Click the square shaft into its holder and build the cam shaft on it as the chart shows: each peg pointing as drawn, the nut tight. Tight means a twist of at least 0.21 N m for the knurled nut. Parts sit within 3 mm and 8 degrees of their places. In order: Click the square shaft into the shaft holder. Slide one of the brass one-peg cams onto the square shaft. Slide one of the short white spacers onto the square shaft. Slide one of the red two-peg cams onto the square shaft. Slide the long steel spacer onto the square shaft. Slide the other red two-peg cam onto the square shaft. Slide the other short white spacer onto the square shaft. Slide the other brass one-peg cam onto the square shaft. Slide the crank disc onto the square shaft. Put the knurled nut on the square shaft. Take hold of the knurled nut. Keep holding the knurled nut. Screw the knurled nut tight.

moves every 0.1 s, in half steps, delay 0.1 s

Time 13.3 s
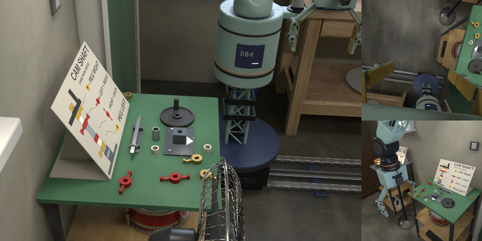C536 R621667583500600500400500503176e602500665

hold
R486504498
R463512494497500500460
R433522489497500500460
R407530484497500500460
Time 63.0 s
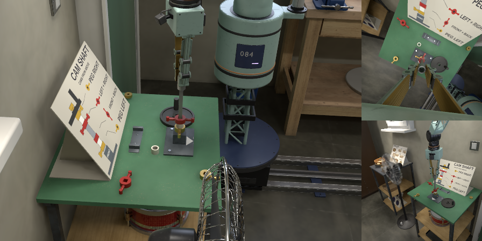C536 R507679555500600500471500596025e545520638

R500510500
R500510500
R500510500
R500508500
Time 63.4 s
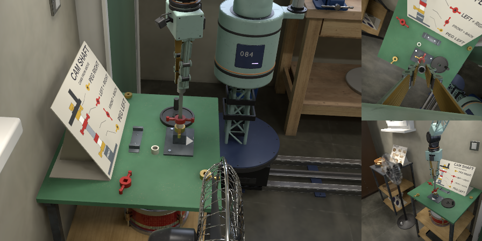C536 R507681554500600500471500596025e545521637

hold
hold
hold
R500500500
R500512500
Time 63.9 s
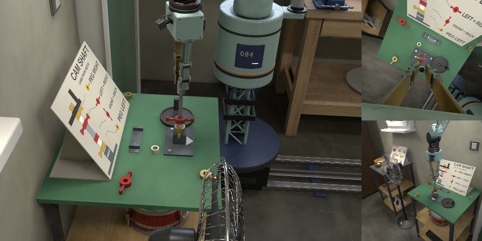C536 R507682555500600500471500596025e545521637

R500530500
R500554500
R500570500
R500574500
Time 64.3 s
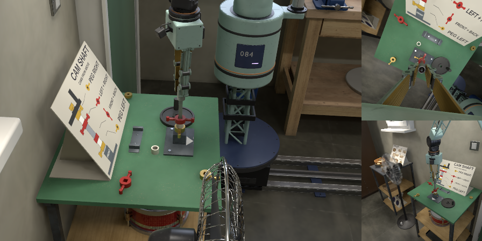C536 R507692554500600500471500596025e542526632

R501568501
R501554501
R501536501
R501520501
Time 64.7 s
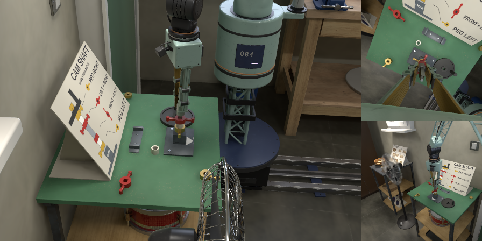C536 R507705555500600500471500596025e540531626

R501512501
R501508501500500500517
hold
hold
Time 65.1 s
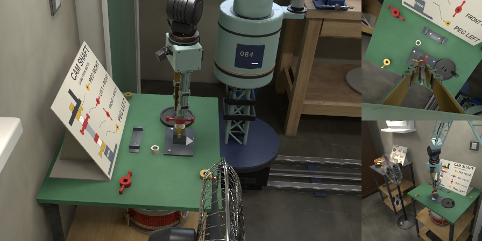C536 R507706555500600500471500596026e539532625

hold
hold
hold
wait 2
R480492493
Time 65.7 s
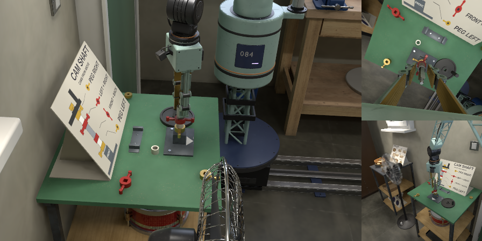C536 R508706555500600500471500596042e539532625

R457486486500500500512
R432484472501494499500
R418490457500486500500
R418510436500472500500
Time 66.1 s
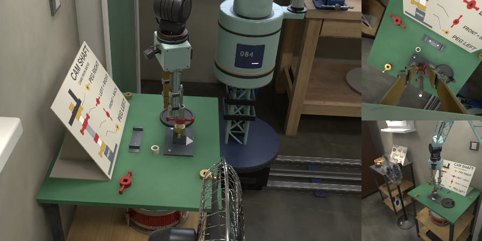C536 R494703549500600500467500594054e533536624

R429532421499458501500
R441552410499450501500
R449556410497446503500
R452558407495442503500
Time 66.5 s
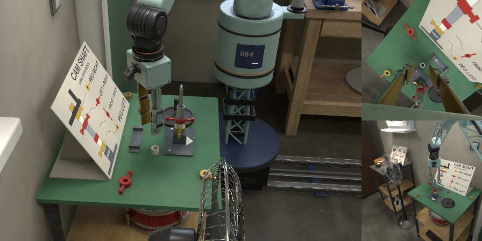C536 R481712531502600502436499577054e523555611

R453560408495442503500
R455558412495448503500
R460554419495452503500
R466544433493460505500
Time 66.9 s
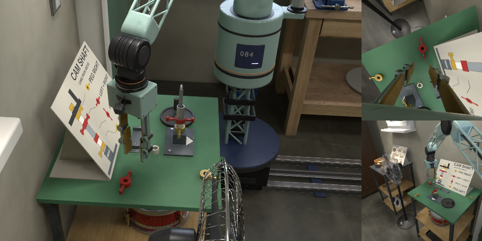C536 R472724512502600503411500545054e517578599

R472536444493468505500
R480526459495476503500
R485520471495482503500
R490512481495488503500
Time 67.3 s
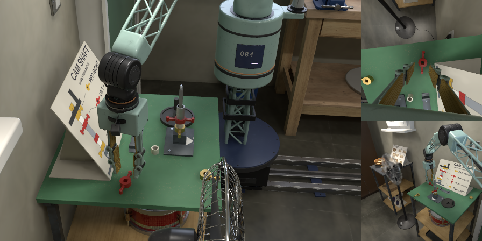C536 R466730503500600501403500526054e515591594

R495506488496494502500
hold
hold
hold
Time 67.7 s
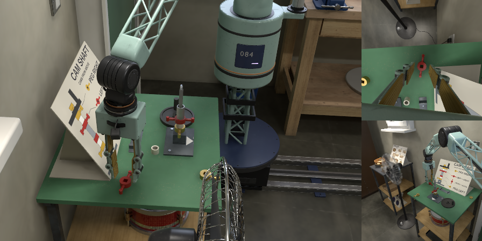C536 R466731501500600500403500524054e515592594

hold
R499516499
R499530499
R499532499
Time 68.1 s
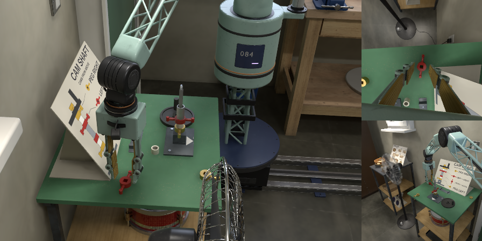C536 R466734501500600500403500524054e514594593

R500518500
R500508500
R500508500
hold
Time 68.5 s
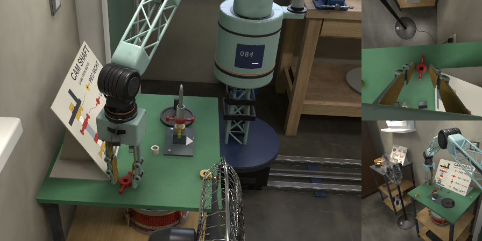C536 R466737501500600500403500524054e514596593

hold
R500500500500498500460
R500500500500498500460
R500500500500500500460
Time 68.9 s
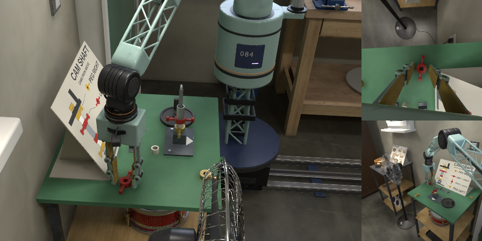C536 R466737501500600500403500524041e514596593

R500500500500500500460
hold
hold
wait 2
R503476503
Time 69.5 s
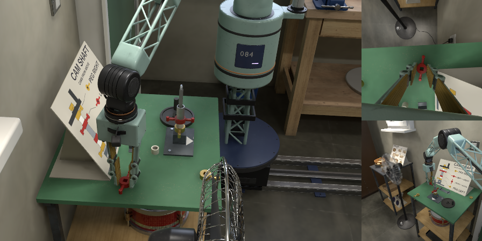C536 R466737501500600500403500524035e514596593

R506450508
R519422524500498500500
R532414539501496499500
R545408555501494499500
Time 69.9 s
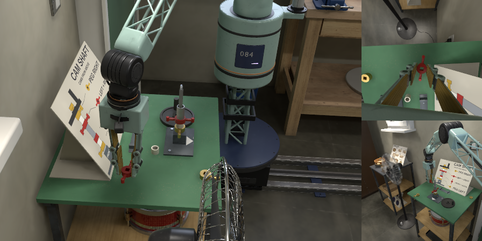C536 R470723506499600499402500522035e518580598

R554410566504494498500
R557412572504492498500
R558412573505492497500
R560412574507492495500
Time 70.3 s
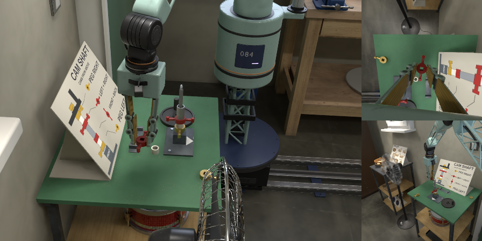C536 R481704521498600497401499517035e527553611

R560414574507492495500
R558414573507492498500
R557414574505492497500
R558418573505492497500
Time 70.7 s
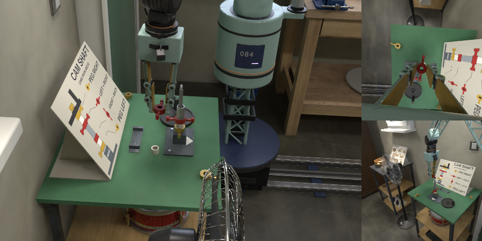C536 R495684539498600497401499510035e537532626

R555426570507492495500
R551446563507494495500
R543470554505494497500
R531498538
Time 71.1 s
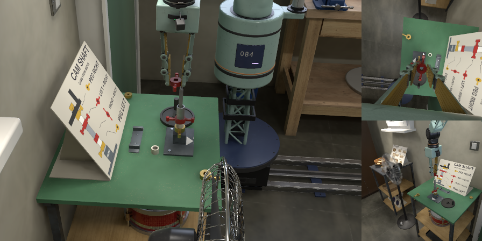C536 R505674551499600498400499505035e545519639

R518516522504496498500
R507522507
R501514501
R499506499
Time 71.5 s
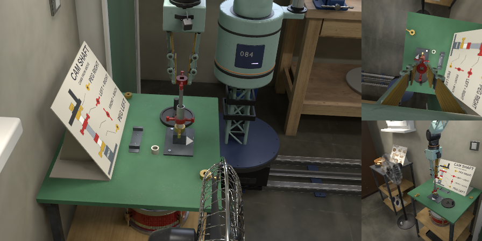C536 R507677554500600500400500504035e546519639

hold
R500500500
hold
hold
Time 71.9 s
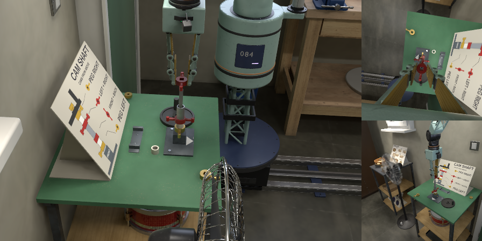C536 R507678554500600500400500504035e545519639

R500504500
R500508500
R500510500
R500510500
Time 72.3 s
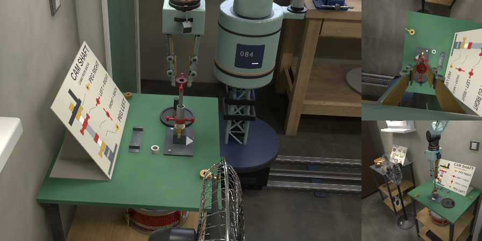C536 R507679554500600500400500504035e545520638

R500510500
R500510500
R501510501
R501510501
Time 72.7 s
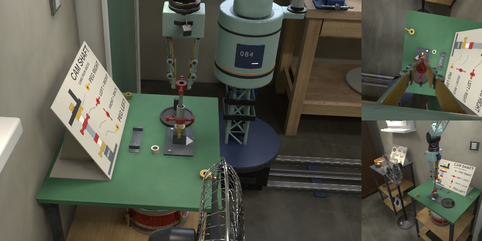C536 R507682554500600500400500504035e545521637

R500510500
R500510500
R500510500
R500510500
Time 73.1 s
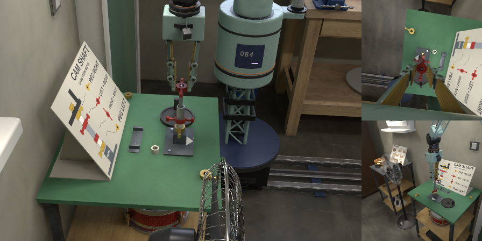C536 R507684554500600500400500504035e544522636

R500510500
R500510500
R500506500
hold
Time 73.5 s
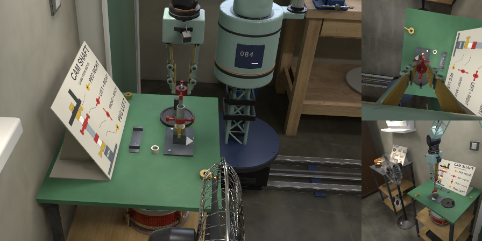C536 R507686554500600500400500504035e544523635

hold
hold
R500518500
R500536500
R500548500
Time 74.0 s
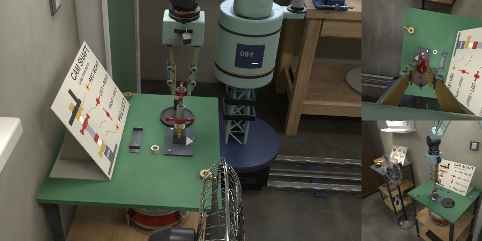C536 R507690554500600500400500504035e543525633

R500546500500500500500
R500538500
R500526500
R500512500
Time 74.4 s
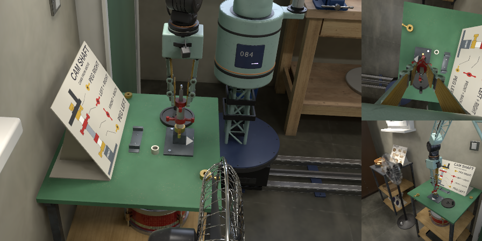C536 R507699554500600500400500504035e541529629

R500508500500500500517
R500504500
hold
hold
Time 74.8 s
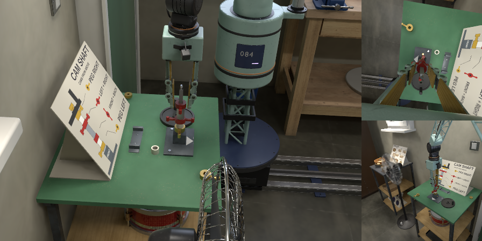C536 R507700554500600500400500504052e541529628

hold
hold
R499492477
R496484451500502500492
R484486424500516500500
